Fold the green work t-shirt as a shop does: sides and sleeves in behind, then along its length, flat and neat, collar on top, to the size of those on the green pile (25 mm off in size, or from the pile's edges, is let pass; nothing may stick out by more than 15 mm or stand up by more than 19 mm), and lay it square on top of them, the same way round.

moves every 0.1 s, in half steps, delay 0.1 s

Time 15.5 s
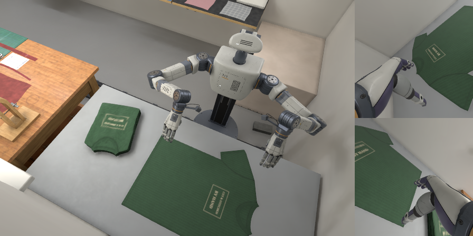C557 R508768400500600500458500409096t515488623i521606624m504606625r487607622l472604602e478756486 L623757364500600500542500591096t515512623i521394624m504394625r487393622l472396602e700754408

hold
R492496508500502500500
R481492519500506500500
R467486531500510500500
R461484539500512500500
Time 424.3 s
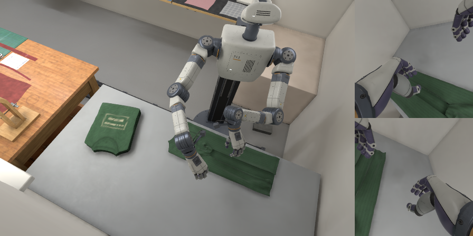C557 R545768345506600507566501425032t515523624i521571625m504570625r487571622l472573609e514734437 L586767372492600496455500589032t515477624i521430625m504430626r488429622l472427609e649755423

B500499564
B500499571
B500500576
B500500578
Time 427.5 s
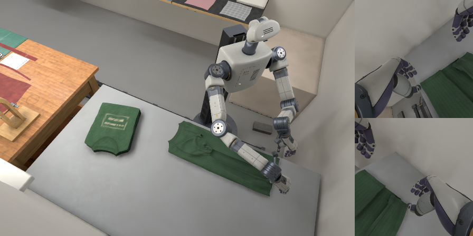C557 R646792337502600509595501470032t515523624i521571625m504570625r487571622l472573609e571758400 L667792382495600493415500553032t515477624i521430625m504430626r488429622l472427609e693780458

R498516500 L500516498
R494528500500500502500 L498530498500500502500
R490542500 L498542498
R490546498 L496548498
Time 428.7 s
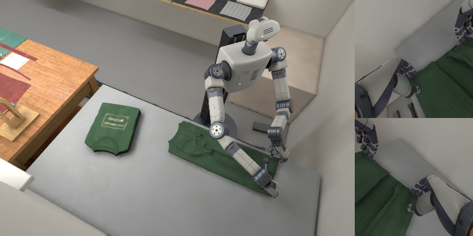C557 R642815337499599510595504469032t515523624i521571625m504570625r487571622l472573609e571768403 L665815380492599494415496553032t515477624i521430625m504430626r488429622l472427609e691790464

hold
hold
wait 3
L502500502
hold
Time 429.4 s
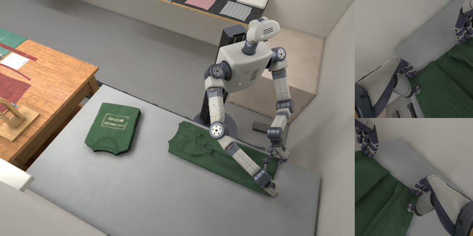C557 R642815337499600510595504469032t515523624i521571625m504570625r487571622l472573609e570768403 L665815380492599494415496553032t515477624i521430625m504430626r488429622l472427609e691790464

hold
hold
R500502500
R500506500 L500504500
R500508500 L500508500
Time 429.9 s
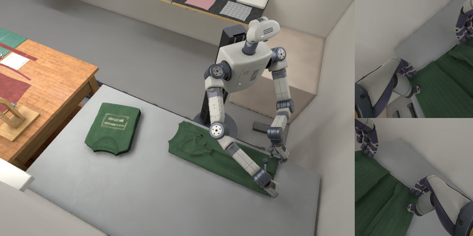C557 R642816337499600510595504469032t515523624i521571625m504570625r487571622l472573609e571768403 L665815380492599494415496553032t515477624i521430625m504430626r488429622l472427609e692790464

R500510500 L500512500
R500512500 L500512500
R500512502 L500512500
R500512500 L500512500
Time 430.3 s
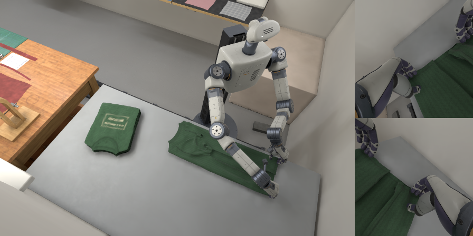C557 R642818337499599510595504469032t515523624i521571625m504570625r487571622l472573609e571769403 L665818380492599494415496553032t515477624i521430625m504430626r488429622l472427609e691791465

R500512500 L500512500
R500512500500502500500 L500512498500500498500
R500512500 L500512498
R500512500 L500512500
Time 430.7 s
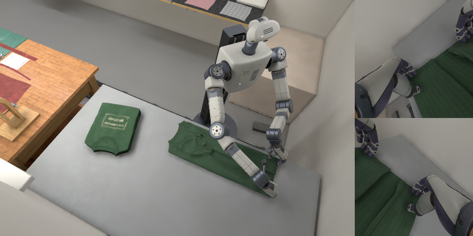C557 R642820337500600510595504469032t515523624i521571625m504570625r487571622l472573609e571770403 L665820380492600494415497553032t515477624i521430625m504430625r488429622l472427609e691791465

R500512500 L500512500
R500500500 L500500500
Lm499499500
hold
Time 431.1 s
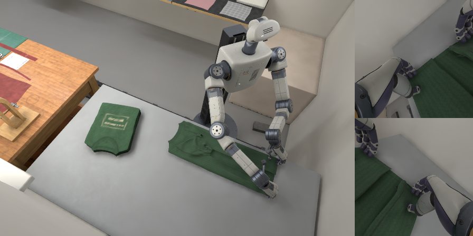C557 R642820337500600510595503468032t515523624i521570625m504570625r488571622l472573609e571770404 L665820380493600494415497553032t515477624i521430625m504430625r488429622l472427609e691791465

hold
Lm500499501
hold
R502502500
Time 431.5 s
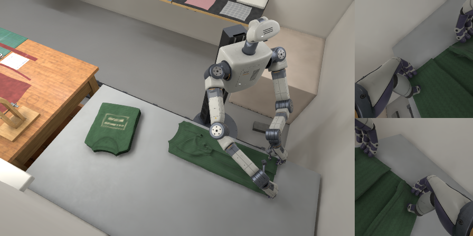C557 R642821337499600510595504468032t515523624i521570625m504570625r488571622l472573609e571770403 L665820380493600494415497553032t515477624i521430625m504430625r488429622l472427609e691791465

R502504500 L500504500
R502506500 L500506500
R500508500
R500510500 L500506500
Rm499501501 L500508498m500499501
